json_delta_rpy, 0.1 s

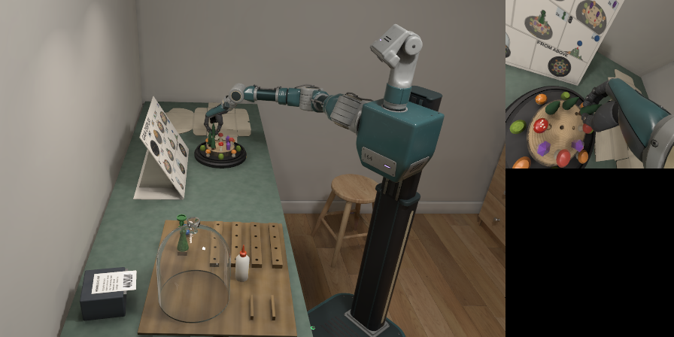R 177 -813 109, 0 0 -100, 58 -82 0, 12, tips 16 33 124, 24 58 125, 6 60 125, -10 42 57, -22 42 52. Base. Camera 1236 729 965, -57 -67 -49, -78 62 6

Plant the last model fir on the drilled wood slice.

{"arm": {"position": {"x": 0.4, "y": -0.1, "z": -0.8}, "grip": 0.00}}
